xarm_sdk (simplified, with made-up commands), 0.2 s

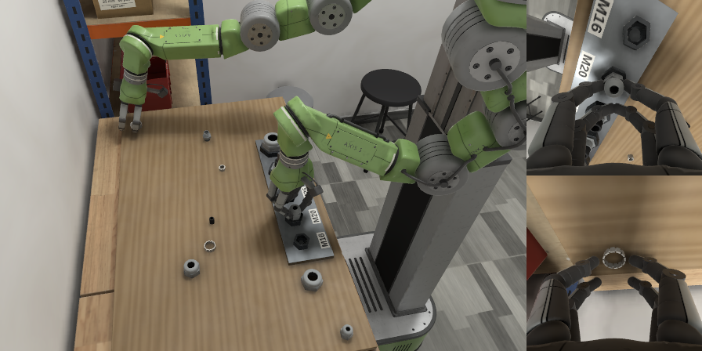R 736 -295 33, 30 -2 -96, 7 100 0, 42, tips 18 -28 146, 18 29 146, -18 29 146, -18 -28 146. L 356 119 57, 0 0 -100, 92 38 0, 20, tips 20 17 145, 18 -19 145, -18 -4 141, -18 5 141. Base. Camera 547 740 832, -14 -68 -72, -98 19 1
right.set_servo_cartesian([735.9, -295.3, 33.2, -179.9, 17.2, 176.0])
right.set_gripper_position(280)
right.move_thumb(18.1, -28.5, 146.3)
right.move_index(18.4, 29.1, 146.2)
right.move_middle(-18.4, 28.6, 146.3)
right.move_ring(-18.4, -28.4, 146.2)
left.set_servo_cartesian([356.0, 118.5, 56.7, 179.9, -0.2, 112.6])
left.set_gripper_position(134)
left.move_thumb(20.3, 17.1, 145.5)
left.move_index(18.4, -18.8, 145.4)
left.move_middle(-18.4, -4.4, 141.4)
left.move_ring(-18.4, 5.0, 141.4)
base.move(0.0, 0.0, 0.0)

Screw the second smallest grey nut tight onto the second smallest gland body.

right.set_servo_cartesian([735.9, -295.2, 32.8, -179.8, 17.2, 176.0])
right.set_gripper_position(282)
right.move_thumb(18.1, -29.0, 146.2)
right.move_index(18.4, 29.2, 146.2)
right.move_middle(-18.4, 29.0, 146.4)
right.move_ring(-18.4, -28.7, 146.3)
left.set_servo_cartesian([353.5, 118.5, 50.8, 180.0, 0.0, 108.1])
left.set_gripper_position(34)
left.move_thumb(18.8, -16.3, 126.9)
left.move_index(18.4, 25.5, 117.4)
left.move_middle(-18.4, 25.4, 120.0)
left.move_ring(-18.4, -24.9, 119.9)
base.move(0.2, 0.1, 0.0)
